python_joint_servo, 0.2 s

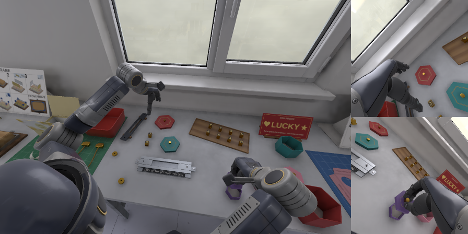R joints -85 52 85 127 -33 -90 -45, 399 -87 103, 0 0 -100, 96 30 0, 5, tips 14 35 125, 25 55 126, 6 56 125, -10 41 58, -22 41 53. L joints 61 75 -63 91 57 -83 26, 558 347 200, 0 0 -100, -99 -10 0, 96, tips 15 12 123, 21 -106 124, 4 -106 125, -13 -107 122, -28 -104 102. Torso joints 497. Base. Camera 109 35 606, 68 30 -67, 40 -92 0
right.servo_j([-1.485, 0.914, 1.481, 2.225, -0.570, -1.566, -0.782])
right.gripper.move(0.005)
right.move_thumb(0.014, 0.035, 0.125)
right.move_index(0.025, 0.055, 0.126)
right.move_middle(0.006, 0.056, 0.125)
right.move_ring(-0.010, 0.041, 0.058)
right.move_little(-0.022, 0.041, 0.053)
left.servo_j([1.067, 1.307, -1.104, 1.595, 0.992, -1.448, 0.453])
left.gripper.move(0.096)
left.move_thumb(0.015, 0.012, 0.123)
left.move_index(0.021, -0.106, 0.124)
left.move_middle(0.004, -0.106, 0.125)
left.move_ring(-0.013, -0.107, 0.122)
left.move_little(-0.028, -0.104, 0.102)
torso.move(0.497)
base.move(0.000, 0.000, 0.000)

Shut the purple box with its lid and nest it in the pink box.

right.servo_j([-1.462, 0.903, 1.499, 2.273, -0.546, -1.617, -0.831])
right.gripper.move(0.000)
right.move_thumb(0.016, 0.043, 0.122)
right.move_index(0.023, 0.049, 0.124)
right.move_middle(0.006, 0.054, 0.124)
right.move_ring(-0.010, 0.042, 0.057)
right.move_little(-0.022, 0.041, 0.052)
left.servo_j([1.067, 1.306, -1.105, 1.595, 0.990, -1.447, 0.453])
